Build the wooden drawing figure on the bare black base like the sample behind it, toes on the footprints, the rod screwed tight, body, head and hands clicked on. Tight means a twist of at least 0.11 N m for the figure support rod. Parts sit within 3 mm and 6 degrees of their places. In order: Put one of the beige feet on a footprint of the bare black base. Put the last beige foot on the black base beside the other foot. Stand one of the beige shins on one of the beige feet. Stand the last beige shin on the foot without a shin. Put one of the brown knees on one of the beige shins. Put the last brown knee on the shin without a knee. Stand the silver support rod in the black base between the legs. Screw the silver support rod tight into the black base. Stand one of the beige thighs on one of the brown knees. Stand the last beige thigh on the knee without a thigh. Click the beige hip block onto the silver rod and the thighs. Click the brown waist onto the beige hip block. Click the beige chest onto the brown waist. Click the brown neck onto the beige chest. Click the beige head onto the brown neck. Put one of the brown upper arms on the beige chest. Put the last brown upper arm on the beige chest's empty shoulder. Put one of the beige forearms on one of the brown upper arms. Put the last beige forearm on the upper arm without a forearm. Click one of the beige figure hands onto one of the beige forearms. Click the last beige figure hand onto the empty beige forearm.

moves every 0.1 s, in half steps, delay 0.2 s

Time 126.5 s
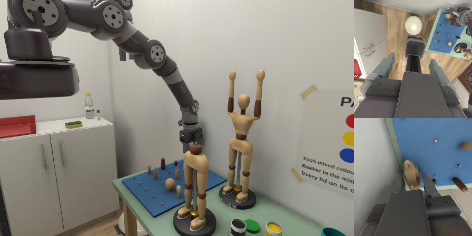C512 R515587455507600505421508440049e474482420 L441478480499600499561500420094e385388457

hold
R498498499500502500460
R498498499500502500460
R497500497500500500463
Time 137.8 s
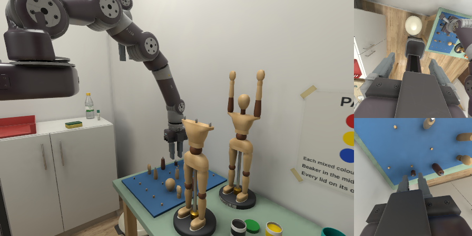C512 R496586454500600500411500455027e468472424 L441478480499600499561500420094e385389457

R498518499
R496536498498500499500
R498540499
R498532499
R498518499
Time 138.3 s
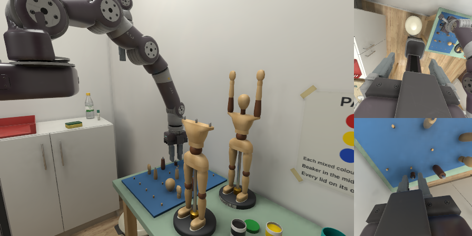C512 R496591454500600499411500455027e468479424 L441478480499600499561500420094e385389457

hold
hold
R501498498500500500473
hold
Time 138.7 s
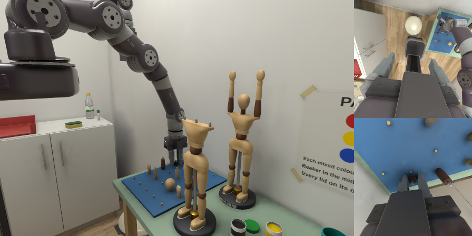C512 R496595454500600500411500455027e468481424 L441478480499600499561500420094e385388457

hold
hold
hold
hold
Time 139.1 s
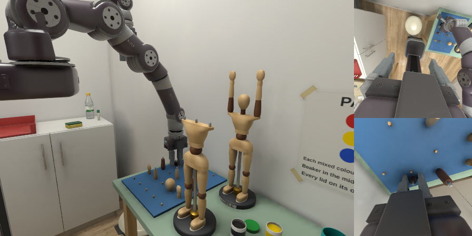C512 R496595454500600499411500455015e468482424 L441478480499600499561500420094e385389457

hold
hold
R498494499
R498472499
R500448496
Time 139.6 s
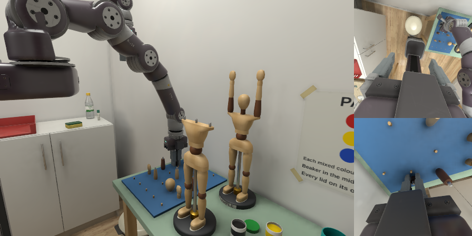C512 R496594454500600499411500455014e468481424 L441478480499600499561500420094e385389457

R503432467500492500500
R507424436500484500500
R509422421499482502500
R509424419499482502500
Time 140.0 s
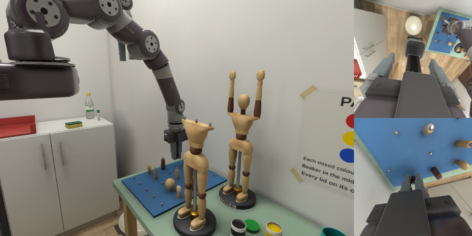C512 R497581448501600501413501450014e470465421 L441478480499600499561500420094e385389457

R509424421497482501500
R508424423497482501500
R508424423497482501500
R510424424497482501500
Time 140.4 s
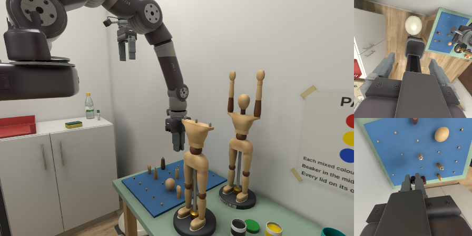C512 R500565431501600501421501439014e473447411 L441478480499600499561500420094e385389457

R510424422497482501500
R509422421499482502500
R508424423499482502500
R508424423497480501500
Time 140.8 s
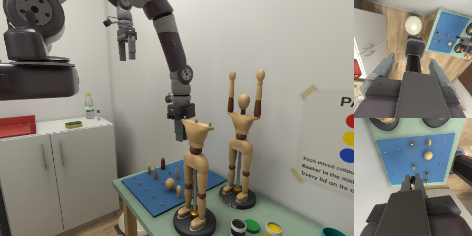C512 R503547413500600501431501428014e472431399 L441478480499600499561500420094e385389457

R510424422497480501500
R510424422497482501500
R509426421498482499500
R510430418498480499500
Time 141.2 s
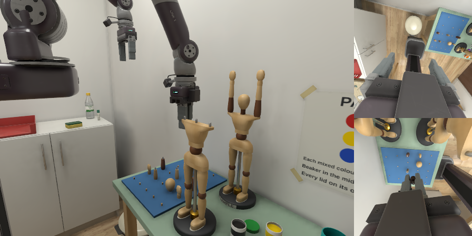C512 R505534399500600501440501420014e468418387 L441478480499600499561500420094e385389457

R510436413497478501500
R509444409497478501500
R510458407499478502500
R510472411499480502500
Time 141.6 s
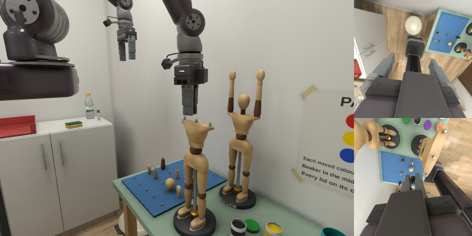C512 R507520381501600501453501412014e463410376 L441478480499600499561500420094e385389457

R509496441497486501500
R502518475
R499518493498498499500
R498508499
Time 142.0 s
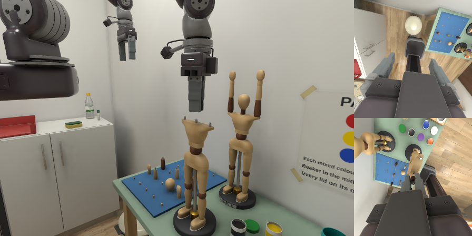C512 R509519369500600501462500407014e464410370 L441478480499600499561500421094e385389457

hold
hold
hold
hold
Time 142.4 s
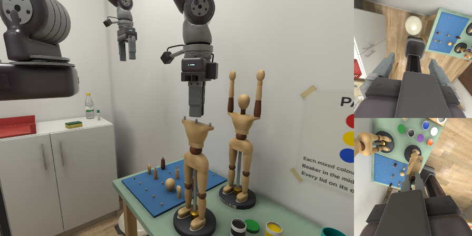C512 R510521369500600500463500407014e465410370 L441478480499600499561500420094e385389457

hold
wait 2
R496496500
hold
R497498501
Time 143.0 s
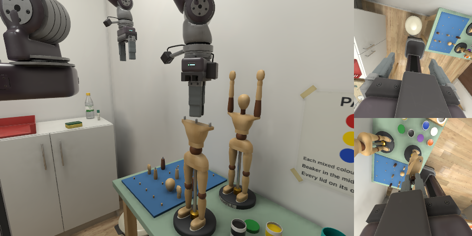C512 R509520369500600500463500407014e464410370 L441478480499600499561500420094e385389457

hold
R497498501
hold
R498500499499500497500
R500504500
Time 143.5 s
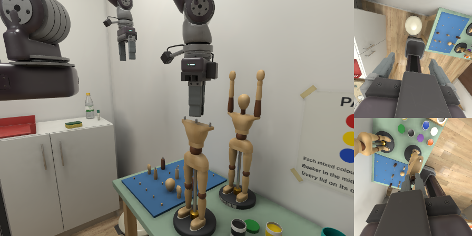C512 R510520369500600500463500407014e464410370 L441478480499600499561500420094e385389457

R500510500499500497500
R498512499
R496508500
hold
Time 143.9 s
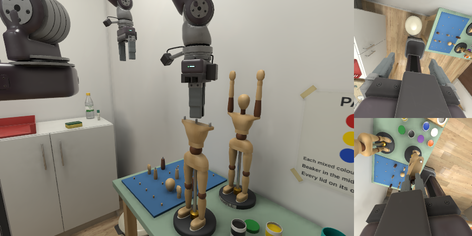C512 R510522369501600500463500407014e465411370 L441478480499600499561500420094e385389457

hold
hold
R497506501
R497512501
R497514501e502514501
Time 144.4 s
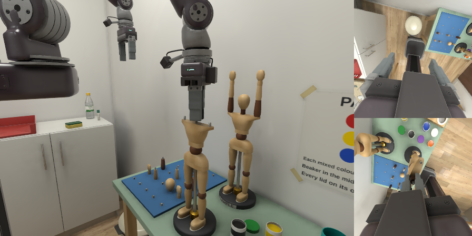C512 R510523369502600500463500407014e466412370 L441478480499600499561500420094e385389457

R496512500
R496512500
hold
R497502501
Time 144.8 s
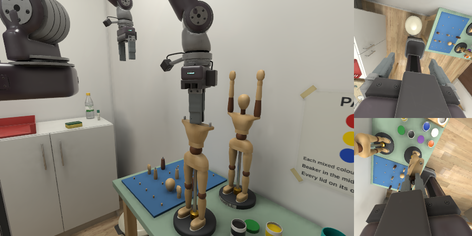C512 R510525369502600499463500407014e466413370 L441478480499600499561500420094e385389457

R497496501
R497494501
hold
hold
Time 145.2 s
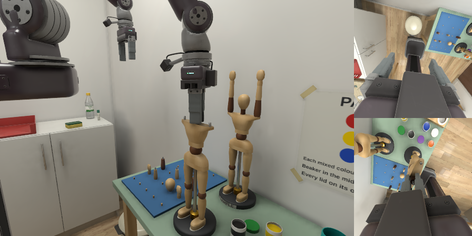C512 R510525369502600499463500407014e465413370 L441478480499600499561500420094e385389457

R497496501500500500510
R497494501500500500509
R492474503
R482454506500500500525
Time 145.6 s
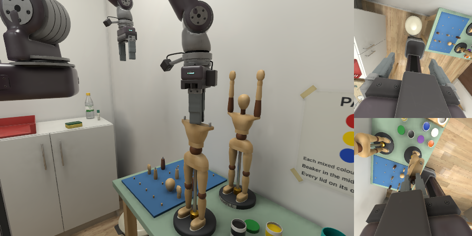C512 R510524369501600499463500407023e466413370 L441478480499600499561500421094e385389457

R454460522500496500500
R427484541500494500500
R422520554502494501500
R433548559501494503500
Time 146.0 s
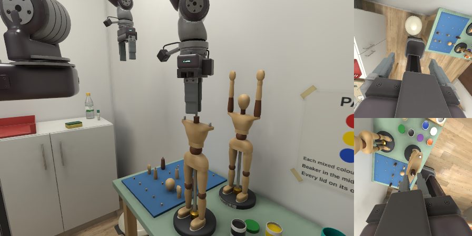C512 R504518372502600499464500407023e457406372 L441478480499600499561500420094e385389457

R454570559501494503500
R472584558
R483592558502496501500
R488592556502494501500
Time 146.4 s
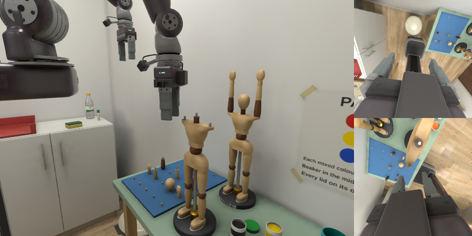C512 R492529384501600499468500405048e460412379 L441478480499600499561500420094e385389457

R493594549
R498598542
R500600537503498499500
R501602535
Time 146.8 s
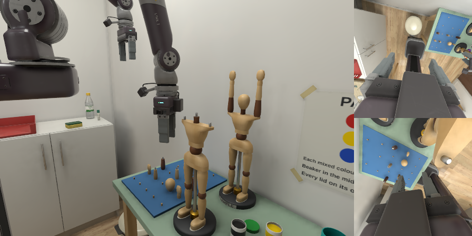C512 R490549395500600499471499404048e469428389 L441478480499600499561500420094e385389457

R503602534501498498500
R504596532501496498500
R502576522
R498554510
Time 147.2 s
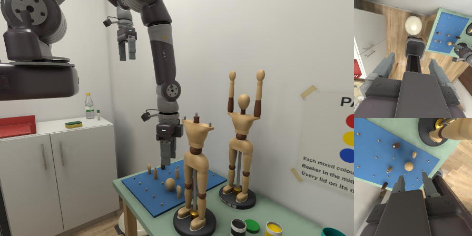C512 R491571402500600499472499404048e476448396 L441478480499600499561500420094e385389457

R497530503
hold
hold
R500500500
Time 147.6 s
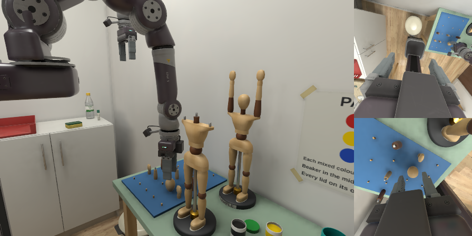C512 R491581404500600500473500404048e477456398 L441478480499600499561500420094e385389457

hold
hold
R498498499
hold
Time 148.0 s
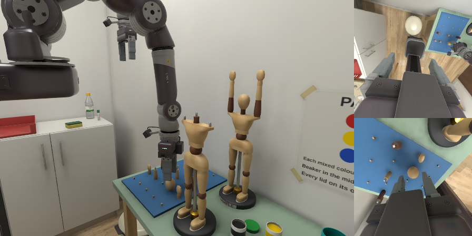C512 R492581404500600500473500404048e477456398 L441478480499600499561500420094e385389457

R498510499
R498534499
R498548499
R500546500
R498532499
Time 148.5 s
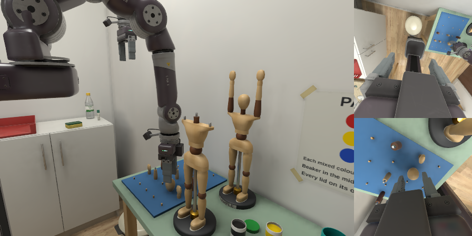C512 R492586404500600500473500404048e478462398 L441478480499600499561500420094e385389457

hold
hold
R497498501
R497500501500500500460
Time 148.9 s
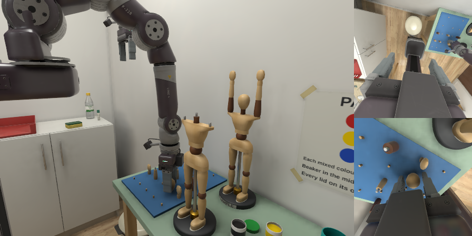C512 R492592404500600500473500404048e478466398 L441478480499600499561500420094e385389457

R500498500500500500460
R500498500500500500460
R498498499500500500490
R498484499500500500490
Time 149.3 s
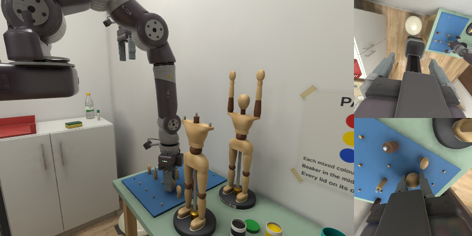C512 R492592404500600500473500404033e478467398 L441478480499600499561500420094e385389457

R498458499500500500490
R503430497
R509410489
R513398484
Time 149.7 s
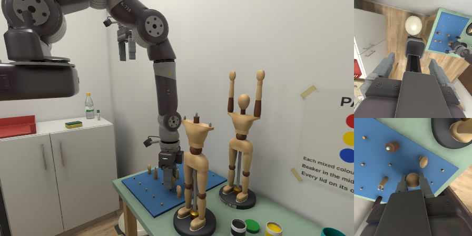C512 R492586404500600500473500404033e477459397 L441478480499600499561500420094e385389457

R516394483
R518392483499498502500
R518392482
R517394481
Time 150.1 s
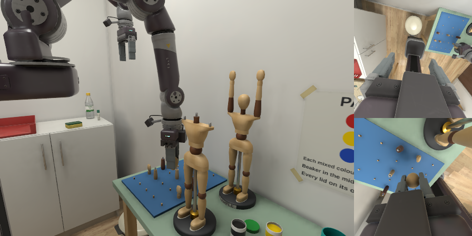C512 R495565401501600500473500404033e475439393 L441478480499600499561500420094e385389457

R517396479500498500500
R519396475
R518396471
R521398465497498501500
